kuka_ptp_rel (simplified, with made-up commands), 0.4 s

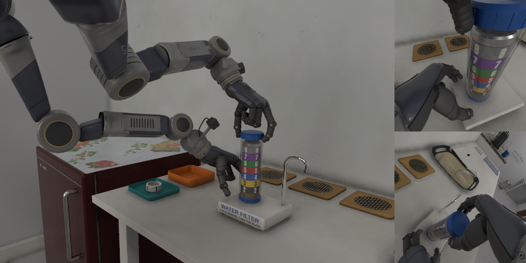R joints -45 65 54 47 -85 -93 82, 594 -88 218, -1 0 -100, 22 -98 0, 60, tips 15 9 124, 23 84 125, 6 84 125, -10 40 66, -22 38 59. L joints -19 27 1 57 21 -40 18, 594 -45 60, -1 -54 -84, -100 0 1, 72, tips 15 -3 124, 24 -90 125, 6 -91 125, -10 -40 66, -21 -39 60. Torso joints 656. Base. Camera -76 -592 388, 67 72 -19, 73 -68 1

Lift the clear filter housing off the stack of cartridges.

R: PTP_REL {A1 -3.73, A2 -2.89, A3 1.20, A4 7.81, A5 1.65, A6 5.73, A7 -10.81}
R: GRIP(41.0)
R: SET_thumb({thumb_x -0.1, thumb_y 6.3, thumb_z 0.0})
R: SET_index({index_x 0.0, index_y -2.7, index_z 0.0})
R: SET_middle({middle_x 0.0, middle_y -3.3, middle_z -0.9})
R: SET_ring({ring_x 0.0, ring_y 0.0, ring_z -1.0})
L: PTP_REL {A1 0.00, A2 -0.04, A3 -0.01, A4 -0.16, A5 0.08, A6 0.20, A7 -0.11}
L: GRIP(72.4)
SET_torso({t1 1.2})
